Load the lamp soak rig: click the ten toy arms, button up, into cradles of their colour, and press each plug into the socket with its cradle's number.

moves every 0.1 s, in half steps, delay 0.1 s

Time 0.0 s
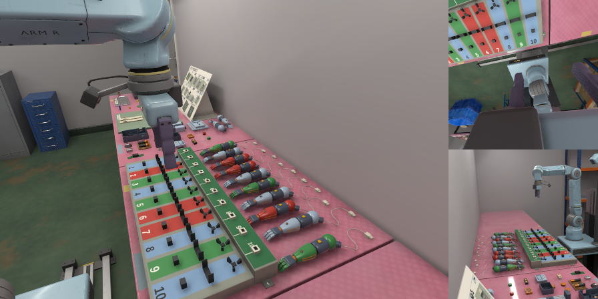C526 R473542355500600500539500408072e401497316

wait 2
R500502500
Re500488500
Re499478499
Re499474499
Re500474500
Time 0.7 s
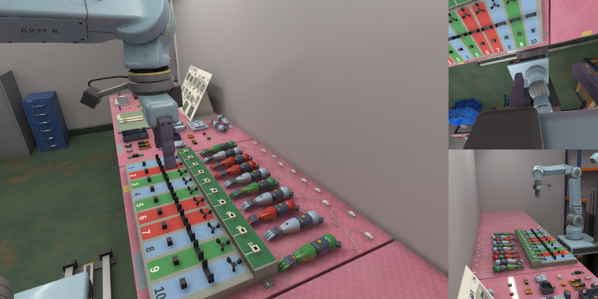C526 R473543355500600500539500408072e401495316

Re500468500
Re500464500
Re501462501
Re501460501
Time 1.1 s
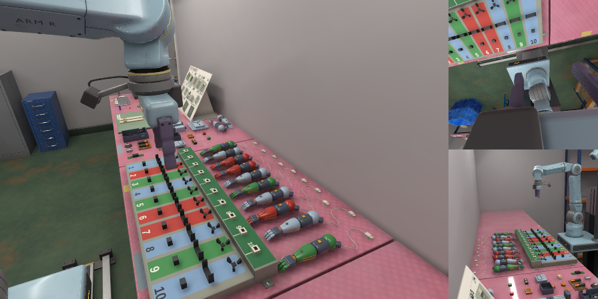C526 R473543355500600500539500408072e401488316

Re503458503
Re504458504
Re506458503
Re507458504
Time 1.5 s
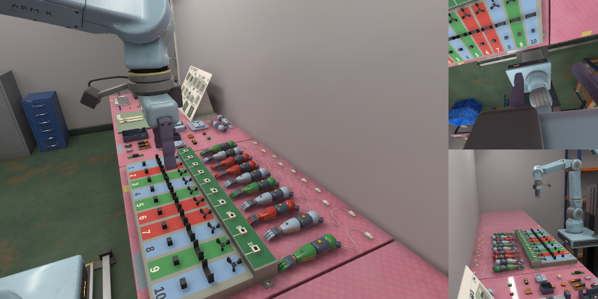C526 R473543355500600500539500408072e402479317

Re507458504
Re508460506
Re508466506
Re507470504
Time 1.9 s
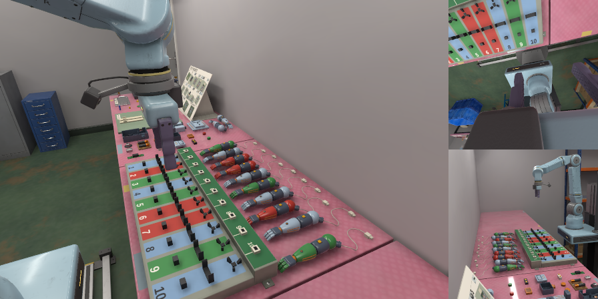C526 R473543355500600500539500408072e404468318

Re506474506
R500498500e506476506
Re506482503
hold
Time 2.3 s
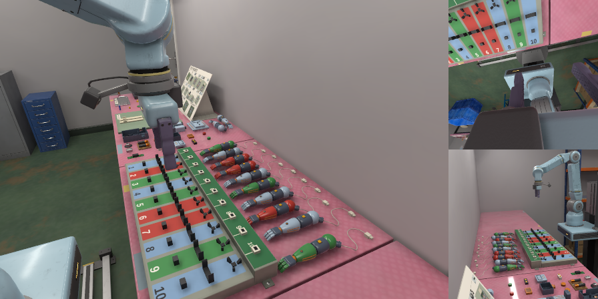C526 R473543355500600500539500408072e405463319

hold
hold
hold
hold
R513510507
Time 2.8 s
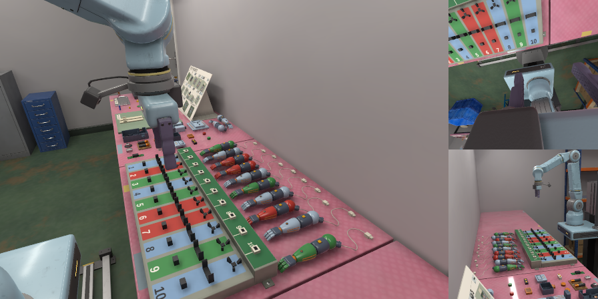C526 R473543355500600500539500408072e405463319

R526526516500500500496
R546544528
R560556534500500500494
R568564540
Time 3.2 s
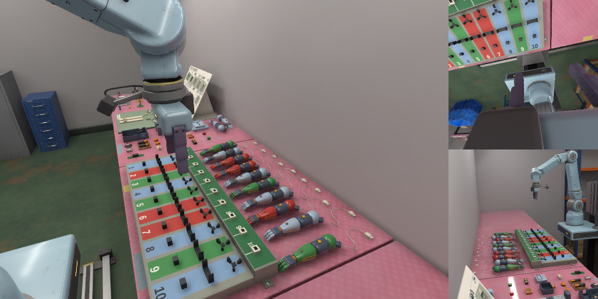C526 R478548358500600500539500408068e412464324

R570566541
R570568541501500499497
R570568541501500499494
R570566541
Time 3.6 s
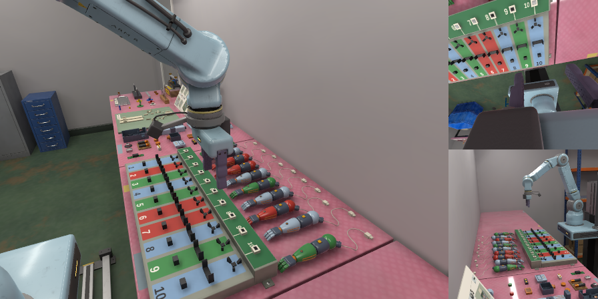C526 R494563367500600500539500408062e430470336

R571568543
R571568543
R571568543500500500494
R571568543
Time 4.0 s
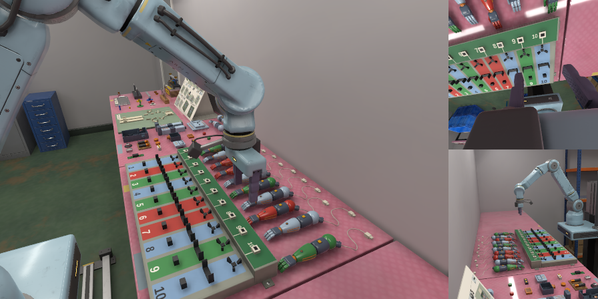C526 R509578375500600500539500408059e447482346

R571568543
R571568543
R573568541501502499496
R574566543
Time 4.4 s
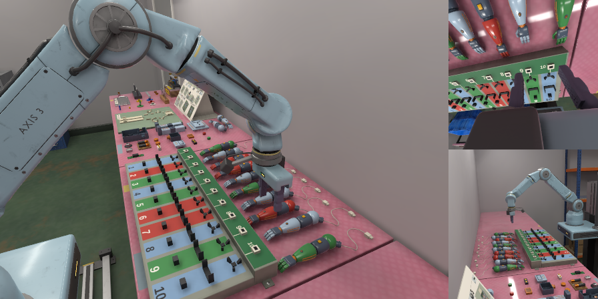C526 R525593384499600500539500408053e463498355

R574564543
R571562543
R565554540
R552540531
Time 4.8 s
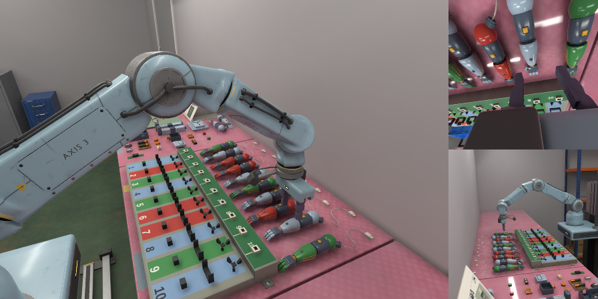C526 R541607393500600500539500408049e475519362

R535526519
R517510509
R506504503
hold
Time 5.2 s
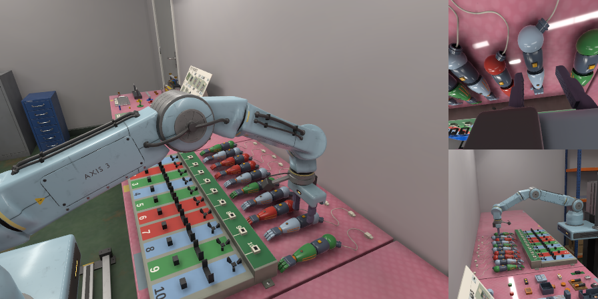C526 R549614398500600500539500408049e481533364

hold
R500512500500498500497
R500524500500498500494
R501536499
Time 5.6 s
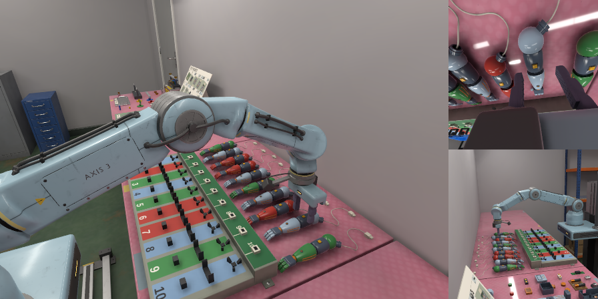C526 R549615398500600500539500408044e481535364

R503538497
R502534496
R502526496
R501512499
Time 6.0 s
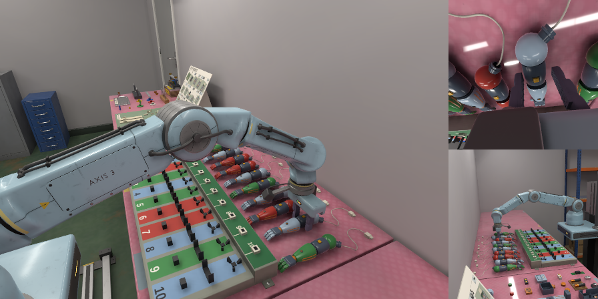C526 R549622397500600500539500408043e482538364

R500502500
hold
R500500500500500500460
R500500500500500500460
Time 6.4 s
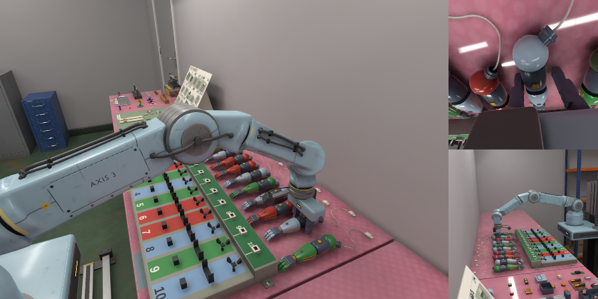C526 R550624397500600500539500408042e482539364

R500500500500500500460
R500500500500500500466
hold
hold
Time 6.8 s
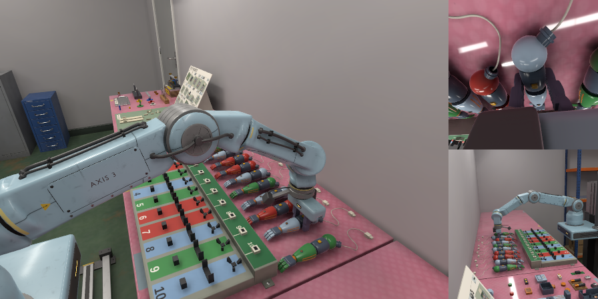C526 R550624397500600500539500408031e482539364

hold
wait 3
R500482500
R500462500
R500438500
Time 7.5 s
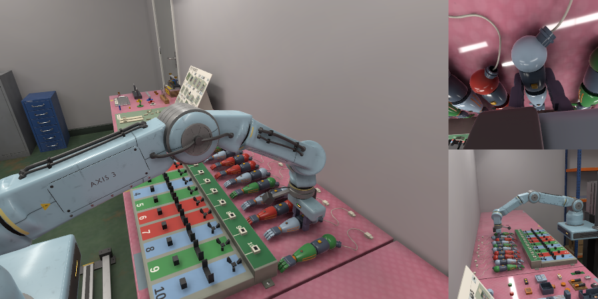C526 R550623397500600500539500408030e482538364

R494424506
R473430521499498501500
R447452537497498503500
R425476541497500503500
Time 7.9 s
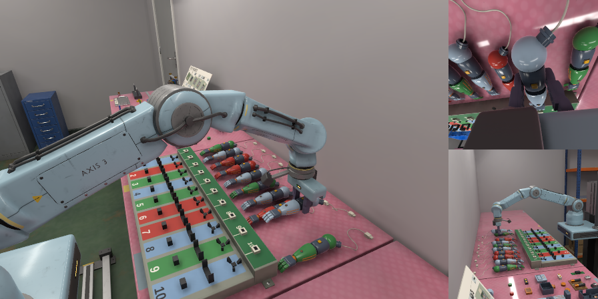C526 R546607400500600500540500408030e476526366

R413492530497500503500
R408502508
R406504485499500501500
R406504468
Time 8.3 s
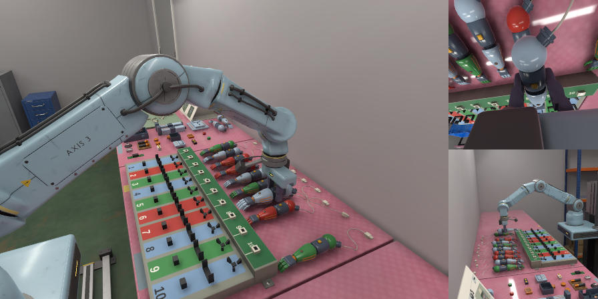C526 R529605405498600498540499408030e468516369

R409506462
R409506459
R409504457
R411506458
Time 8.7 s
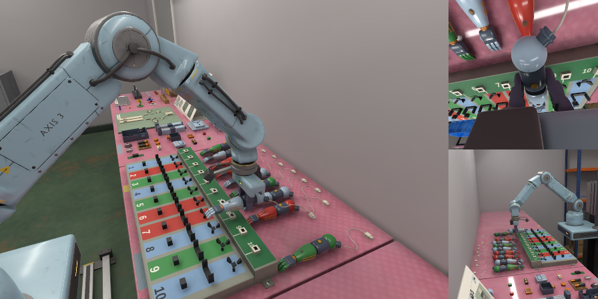C526 R509606398498600498540499408030e458501366

R409506459
R413504461
R423504465
R443504474
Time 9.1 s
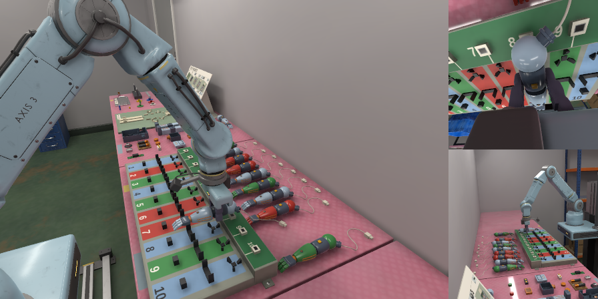C526 R489608390498600498540499408030e449491363

R464502482
R482502490
hold
hold
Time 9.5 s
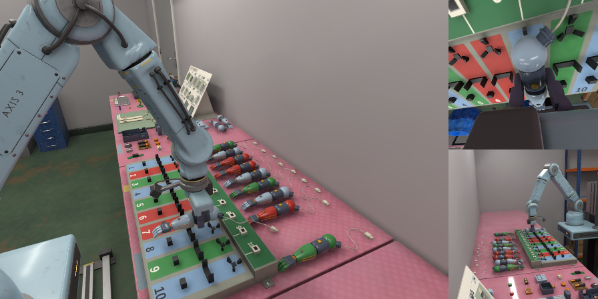C526 R480608385498600498540499408030e446488361

hold
hold
hold
R499514501500502500500
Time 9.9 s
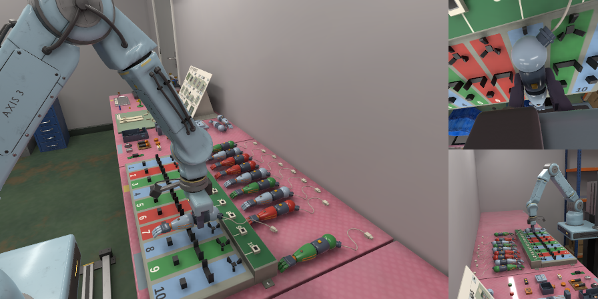C526 R480608386498600498540499408030e446488361

R499528501
R500534500
R501534499
R500530500
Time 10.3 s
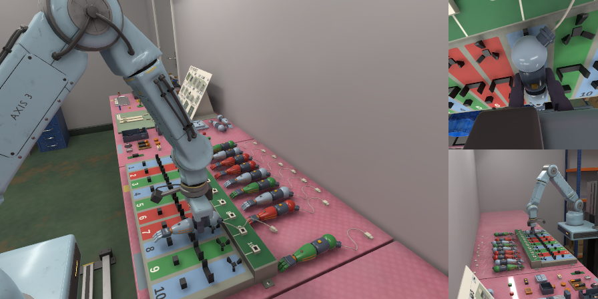C526 R480613386498600498539499408030e448491363

R500522500
R500518500
hold
hold
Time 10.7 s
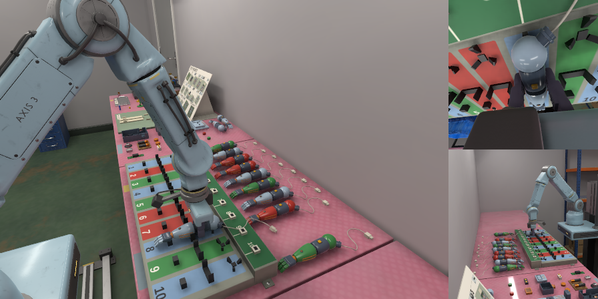C526 R480616386498600498539499408030e449493365

R500508500
R500498500500500500500
R500496500
hold
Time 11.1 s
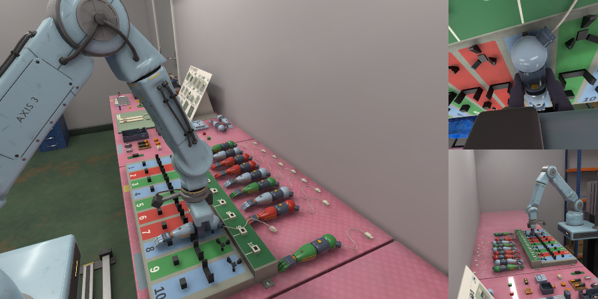C526 R480616386499600498539499408030e449492365

hold
R500498500
R500502500500500500510
hold
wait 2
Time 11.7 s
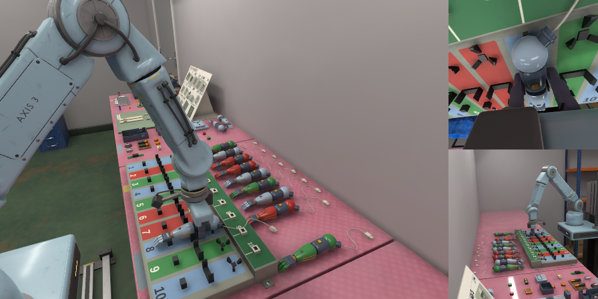C526 R480616386499600498539499408041e449493365

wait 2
R498498504
R497494508500500500503
R497480506
R501462501500500500507
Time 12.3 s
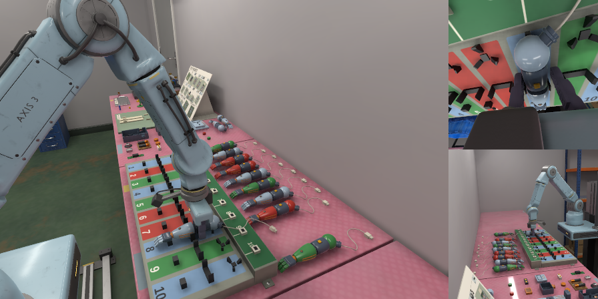C526 R479615387499600498539499408041e449492365

R513442499
R530436497
R561458492
R589486487500498500500
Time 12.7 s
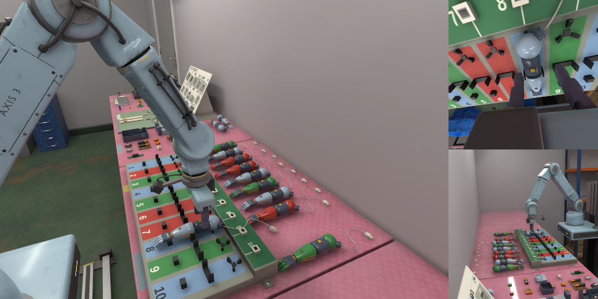C526 R483604386499600498539499408048e444486360

R604502487e552528497
R604504487
R604504487501498499500
R605504483
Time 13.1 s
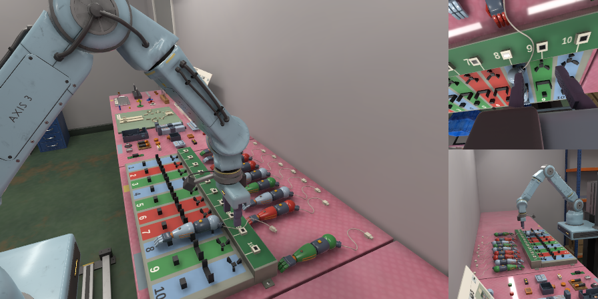C526 R503602383499600498540499408048e455492358

R604502484
R604506487501500499500
R604516487501498499500
R601526487501498499500
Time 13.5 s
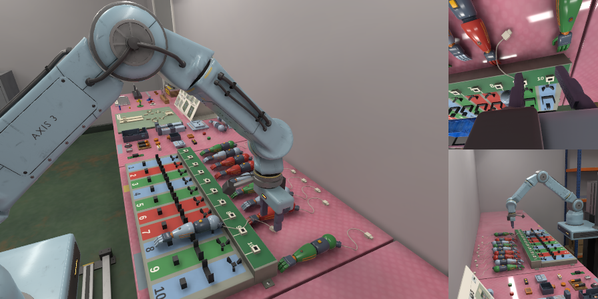C526 R526603379499600499541499409048e467502355

R592536487
R582542488
R558536494501498499500
R535526497
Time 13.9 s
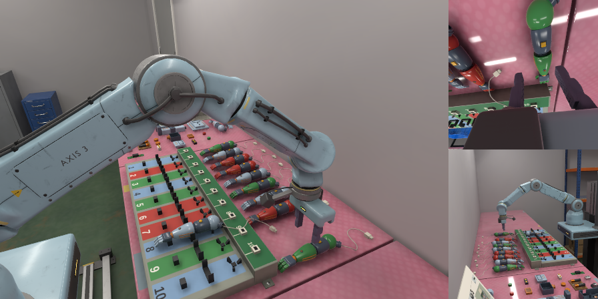C526 R547611376499600499542500409048e480519353

R517512498
R507504499
hold
hold
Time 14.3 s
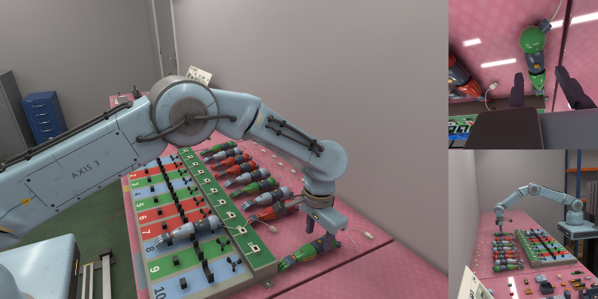C526 R552614375500600500543500410048e483525352

R500512500501500499497
R501524499501500499495
R502534496
R503536494
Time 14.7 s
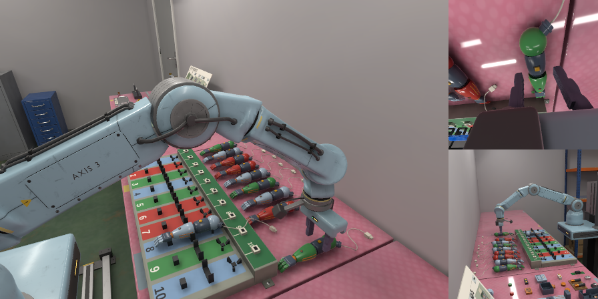C526 R552617375500600500543500410043e484526352

R503534494
R502526496
R501512499
hold
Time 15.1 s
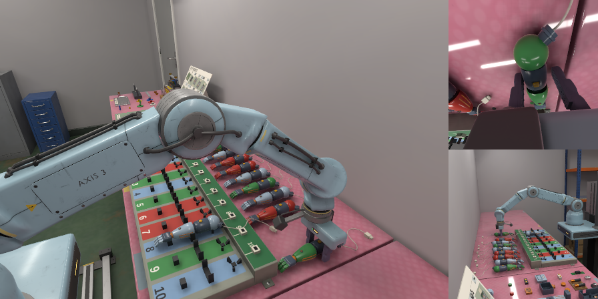C526 R553624374500600500543500410043e486530352

R500500500
R499498499500498500460
R500500500500498500460
R500500500500500500460
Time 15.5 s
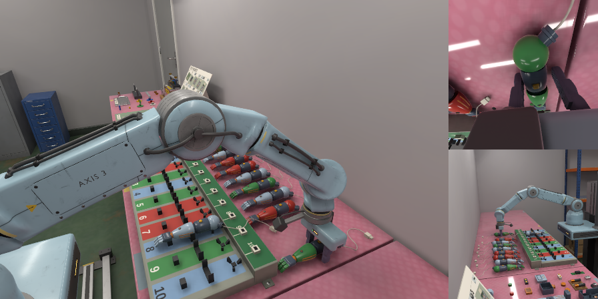C526 R552624374500600500543500410041e486530352

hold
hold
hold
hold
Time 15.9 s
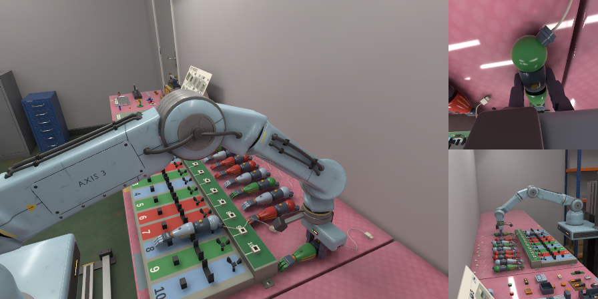C526 R552624374501600500543500410030e486530352

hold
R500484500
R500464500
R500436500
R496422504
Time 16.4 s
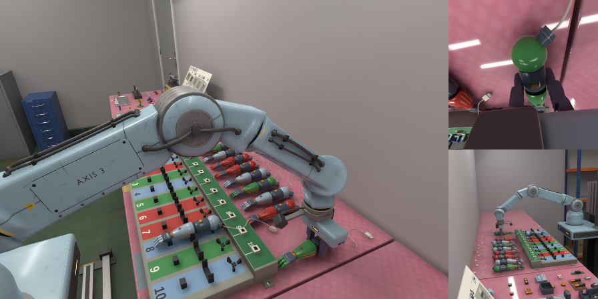C526 R552620374500600501543500410030e485528351

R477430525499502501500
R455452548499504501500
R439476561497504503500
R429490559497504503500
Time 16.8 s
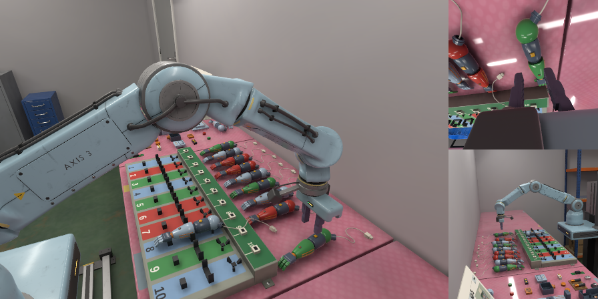C526 R548606379500600500542500409028e479518354

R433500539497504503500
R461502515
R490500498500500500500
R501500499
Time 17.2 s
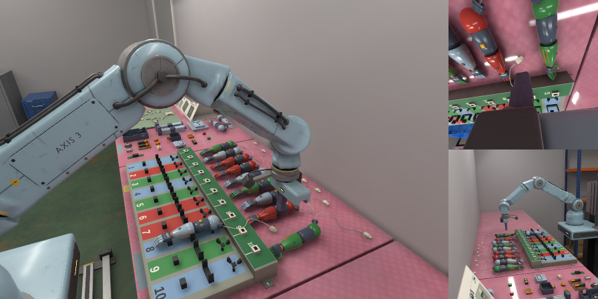C526 R535605388499600498539499408000e472512360

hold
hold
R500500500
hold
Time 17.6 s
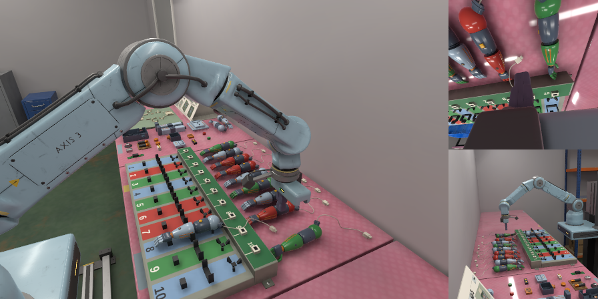C526 R535605388499600498540499408000e472512360

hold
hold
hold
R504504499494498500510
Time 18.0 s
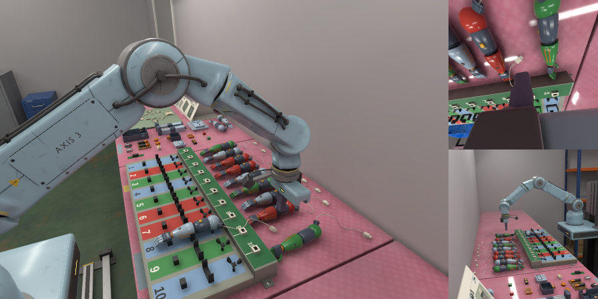C526 R535605388499600498540499408000e472512360

R509508497489496500517
R516514496483492500500
R520520492477488499520
R523524492473488498500
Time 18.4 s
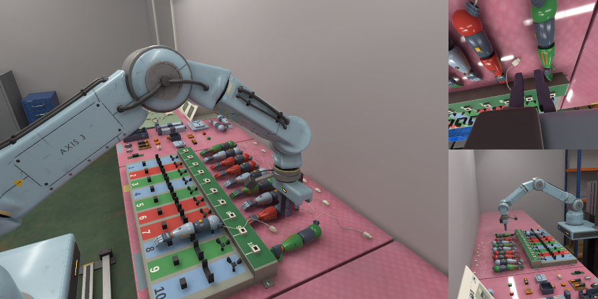C526 R537607387499600490543492410017e473516363

R523524492470488498520
R523522492470488498500
R520520492475488499510
R516514493482492498500
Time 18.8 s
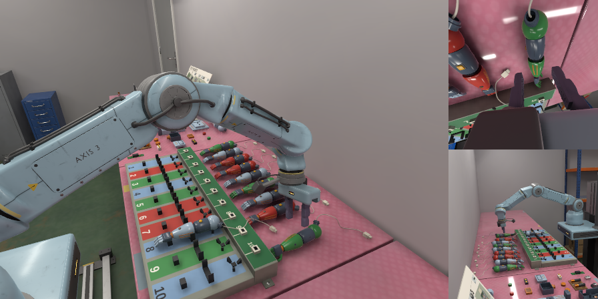C526 R542612385501595470551473418043e474527370

R510510496487494498500
R504504499
hold
hold
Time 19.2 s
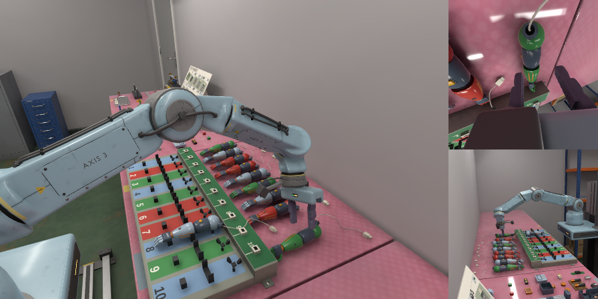C526 R544614384504592460555465424048e475534373

hold
R500504500499502493500
R499508501498502486500
R494514503498504477500
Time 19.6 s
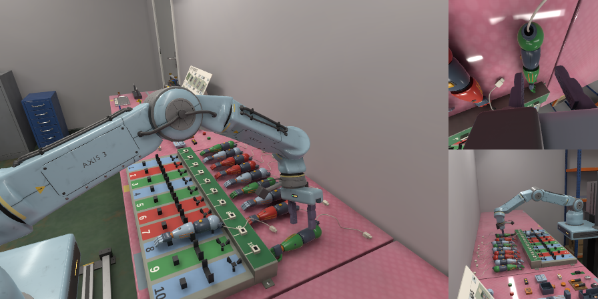C526 R545614384506591460553463424048e474533374

R494520500497506470494
R499526493496506473500
R506532486498504480496
R510532479499502490500
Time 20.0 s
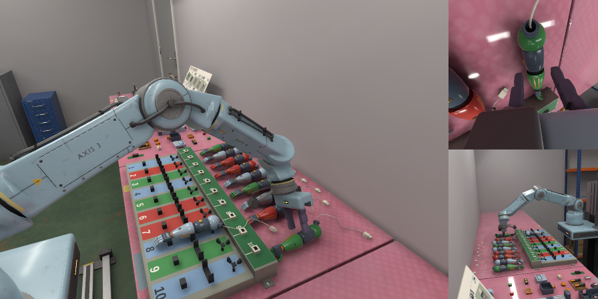C526 R544620383523587456541451423041e468531380

R510526482
R506514489
hold
hold
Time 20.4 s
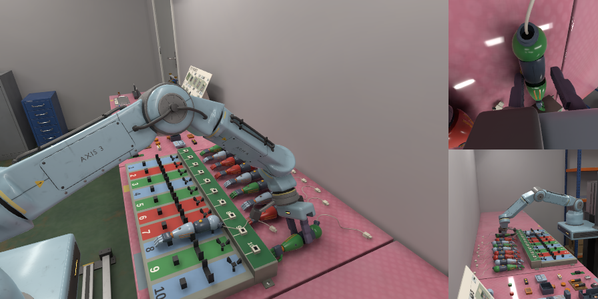C526 R546624381524587456540450423041e470533379

R501500499500500500460
hold
hold
hold
